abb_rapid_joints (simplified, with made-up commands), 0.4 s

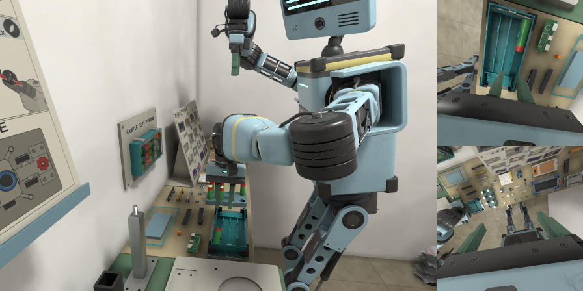R joints 122 5 -67 84 110 -115 88, 365 21 446, 0 0 -100, 0 -100 0, 110. L joints 87 65 -93 123 73 -85 -28, 358 319 75, 0 10 -99, 100 5 1, 27. Torso joints 502. Base. Camera 299 942 458, 12 -94 -31, -99 -14 3
T_ROB_R: MoveAbsJ [121.7,4.6,-66.8,83.8,109.6,-115.5,87.9], v10, fine, tool0;
T_ROB_R: g_MoveTo 110.0;
T_ROB_L: MoveAbsJ [86.7,65.3,-92.6,123.3,72.9,-85.3,-27.7], v10, fine, tool0;
T_ROB_L: g_MoveTo 26.6;
Set_torso [502.4];
Set_base [0.0,0.0,0.0];

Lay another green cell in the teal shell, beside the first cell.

T_ROB_R: MoveAbsJ [121.4,4.6,-67.0,83.8,109.5,-115.3,87.8], v10, fine, tool0;
T_ROB_L: MoveAbsJ [82.5,70.5,-89.4,124.5,85.4,-64.3,-35.8], v200, fine, tool0;
Set_torso [503.6];
